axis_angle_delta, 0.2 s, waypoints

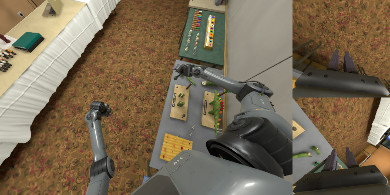R 525 -572 250, 65 -19 -74, 72 47 51, 29. L 530 134 170, 0 0 -100, 87 -50 0, 20. Base. Camera 206 -31 995, 30 -20 -93, -56 -83 0

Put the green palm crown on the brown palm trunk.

right position: 0.1 -0.2 0.1; rotation: -0.16 0.34 0.93 0.1
left position: 0.1 -0.2 0.0; rotation: -0.76 -0.61 -0.24 0.1
base: 1.2 -2.5 0.0
